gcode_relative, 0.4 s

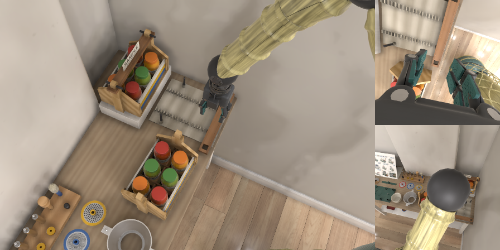R 634 -376 978, 0 0 -100, -100 -3 0, 55. Camera 497 171 2003, 17 -40 -90, -89 -46 4

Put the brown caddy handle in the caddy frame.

G91 G1 X-5.7 Y-46.2 Z-79.5 A0.0 B0.0 C0.7 S54.7
